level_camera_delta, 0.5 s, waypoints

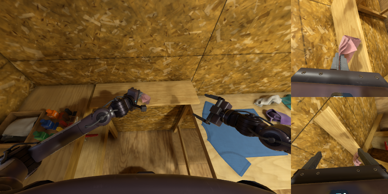R 295 502 338, -42 50 76, -51 56 -65, 110. L -31 514 427, 39 50 78, -24 87 -44, 3. Base. Head 0 52. Camera 1635, 0 79 62, 100 0 0

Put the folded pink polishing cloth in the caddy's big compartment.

R500500500 L377398481462528523497 B500500500 E500500
